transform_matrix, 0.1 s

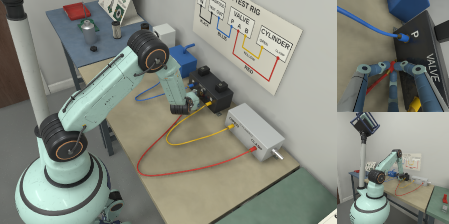R 580 198 21, 61 55 -57, 79 -49 37, 12, tips 0 -15 146, 9 5 144, -14 9 145. Base. Camera 45 -589 924, 31 61 -73, 90 -43 2
matrix: 0.073 0.789 0.610 0.580 0.673 -0.490 0.554 0.198 0.736 0.370 -0.567 0.021; gripper: 0.012; thumb: 0.000 -0.015 0.146; index: 0.009 0.005 0.144; middle: -0.014 0.009 0.145
base: 0.000 0.000 0.000

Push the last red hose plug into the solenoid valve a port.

matrix: 0.073 0.766 0.639 0.580 0.689 -0.501 0.523 0.198 0.721 0.402 -0.565 0.025; thumb: 0.000 -0.014 0.146; index: 0.011 0.006 0.145; middle: -0.012 0.006 0.144
